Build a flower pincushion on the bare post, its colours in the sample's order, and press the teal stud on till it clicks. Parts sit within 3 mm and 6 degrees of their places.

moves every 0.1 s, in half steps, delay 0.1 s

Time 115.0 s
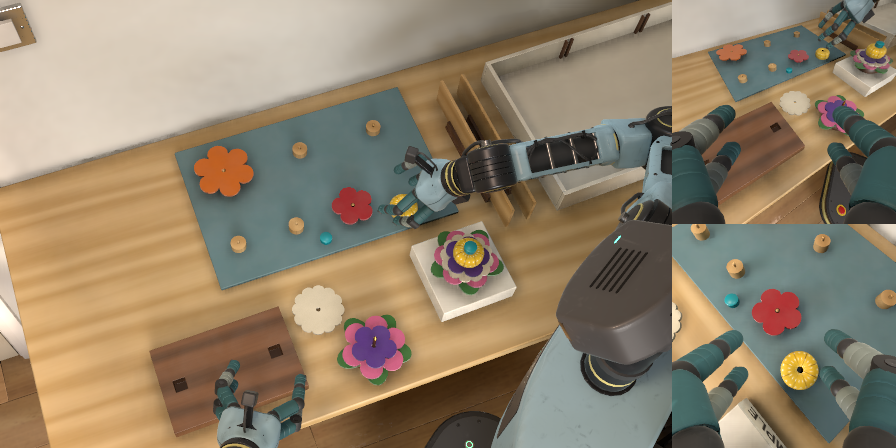C562 R531840443443580520531499595067t519458631i519542631m481541630r481458631e637802451 L479815350516550585598500481081t519549631i519451631m481451631r481549631e507766239

R476482374500454476500
R476490374500454478500
R478492376500454478500
R478494376498454478500
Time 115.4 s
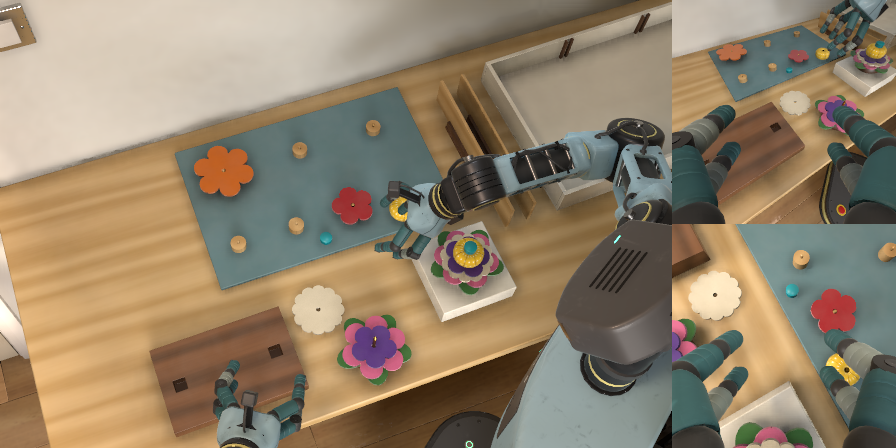C562 R527836424450586508508496600067t519458631i519542631m481541630r481458631e622811450 L479815350516550585598500481081t519549631i519451631m481451631r481549631e507766239

R478494372498454476500
R476496370498454476500
R478498368500458478500
R480502372500462482500e386508452
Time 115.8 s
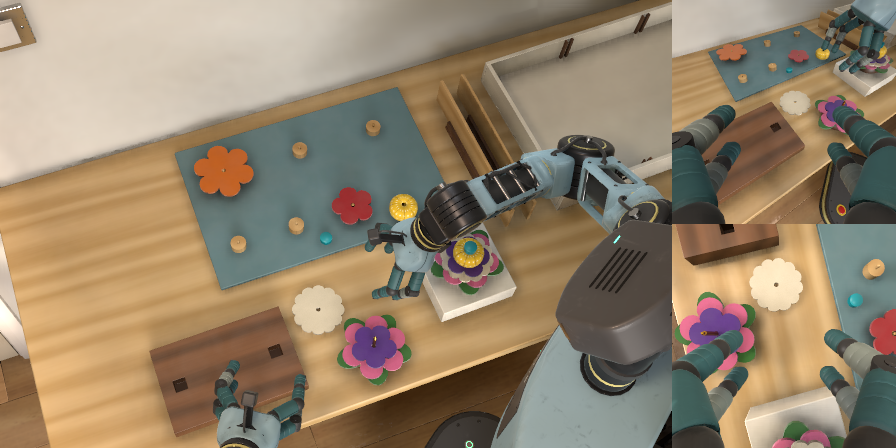C562 R524836404461592496483497598067t519458631i519542631m481541630r481458631e603817445 L479815350516550585598500481081t519549631i519451631m481451631r481549631e507766239

R484510388500470486500
R488522408498478490500
R492530440498486494500
R498532468
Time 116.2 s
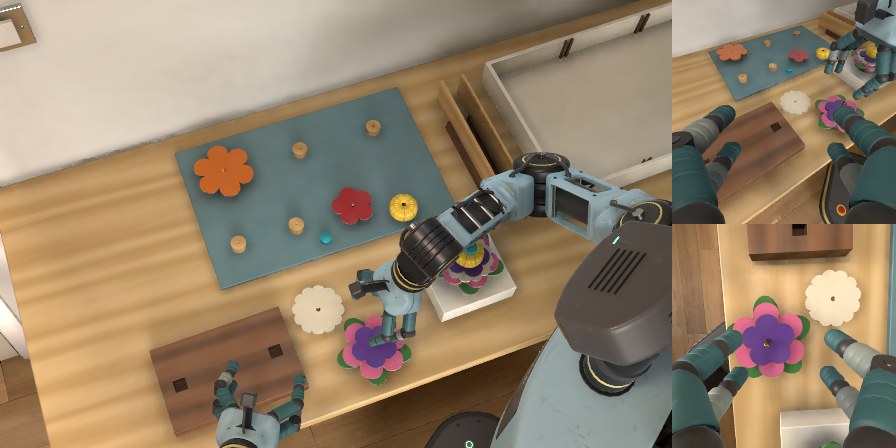C562 R521837385471595490465499594067t519458631i519542631m481541630r481458631e587818438 L479815350517550585598500481081t519549631i519451631m481451631r481549631e507766239

R500524486
R502514496
hold
hold
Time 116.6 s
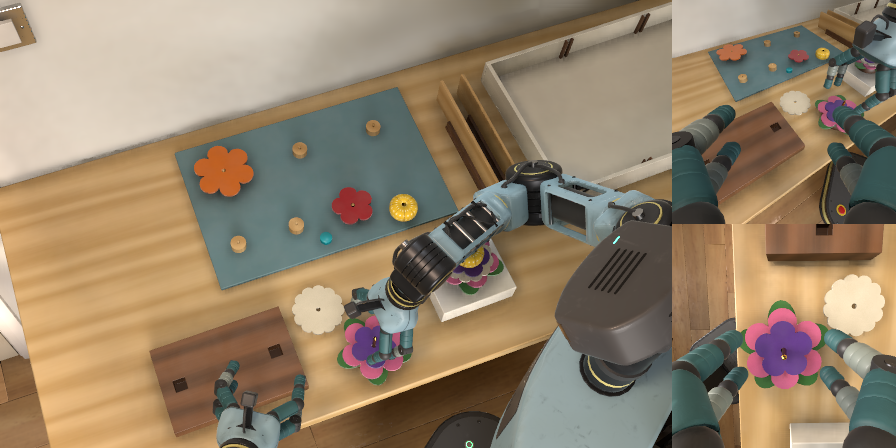C562 R520842381472595489462500593067t519458631i519542631m481541630r481458631e586820436 L479815350517550585598500481081t519549631i519451631m481451631r481549631e507766239

hold
hold
R502512500500498500500t500503500i500496500m500495500r500504500
R502526500500496500500t500509500i500488500m500487500r500513500
R502542500500492500500t500504500i500495500m500494500r500506500
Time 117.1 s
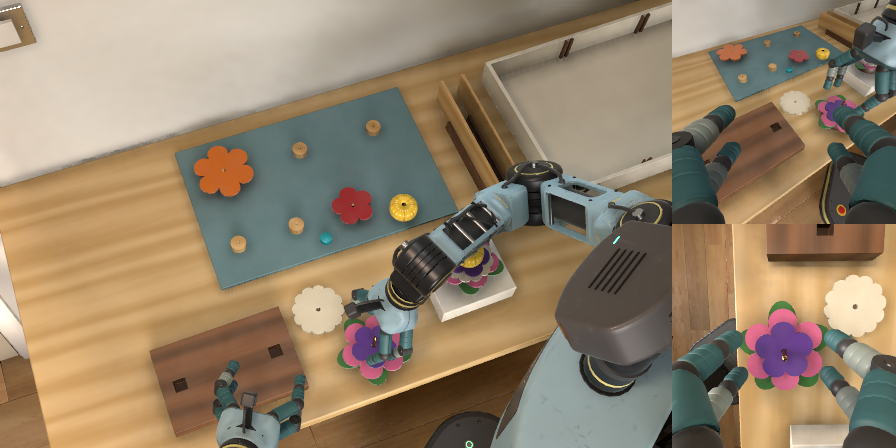C562 R520842381472595488462500593067t519459631i519541631m481541630r481459631e586820436 L479815350517550585598500481081t519549631i519451631m481451631r481549631e507766239

R502548500500492500500t500500501i500501500m500501500r500499500
R502546500t500497500i500504500
R502540500500496502500
R502530500
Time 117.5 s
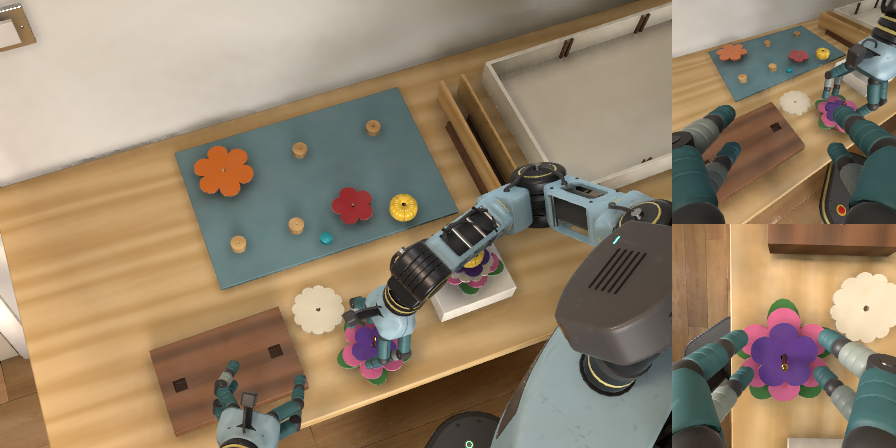C562 R520849381473595487459500591059t519462631i519537631m481536631r481463631e589822435 L479815350517550585598500481081t519549631i519451631m481451631r481549631e507766239

R502522500
hold
hold
hold
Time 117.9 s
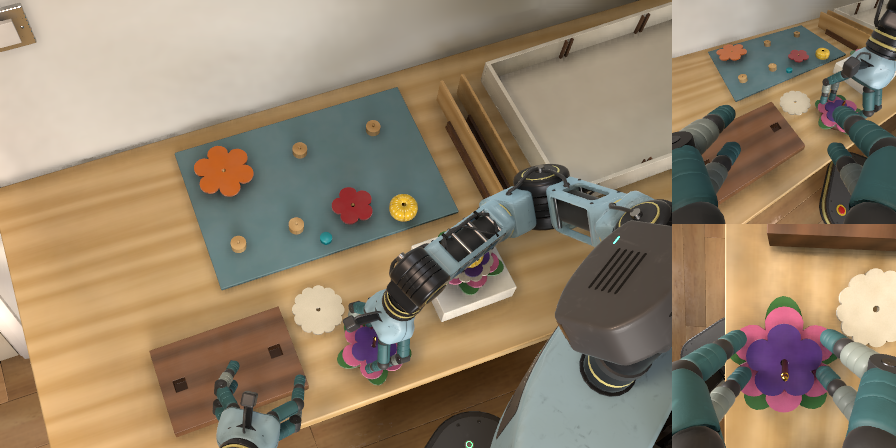C562 R520853381473595487458500591061t519461631i519538631m481538631r481461631e591823435 L479815350517550585598500481081t519549631i519451631m481451631r481549631e507766239

hold
Rt500506500i500494500m500494500r500506500
R504500502t500512500i500488500m500488500r500512500
R506500502t500512500i500488500m500488500r500512500
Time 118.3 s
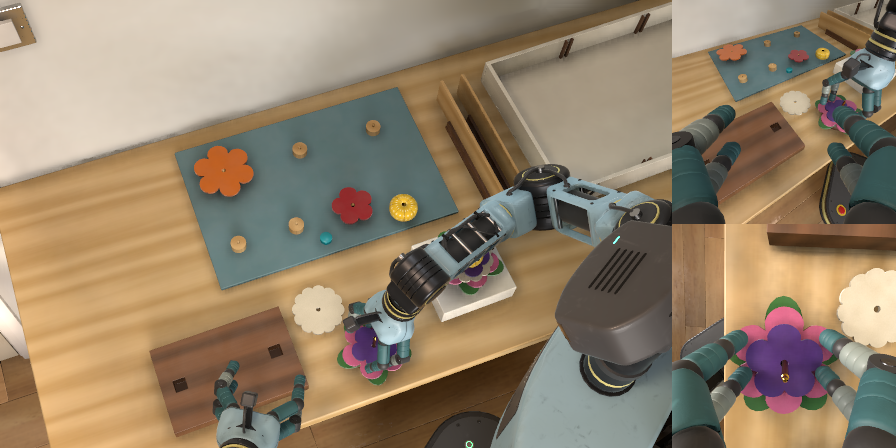C562 R520854381472595487458500591056t519464631i519536631m481535631r481464631e591823435 L479815350517550585598500481081t519549631i519451631m481451631r481549631e507766239

Rt500512500i500488500m500488500r500512500
Rt500512500i500488500m500502500r500499500
Rt500502500i500496500m500497500r500503500
R502502502t500507498i500487496m500486497r500514497
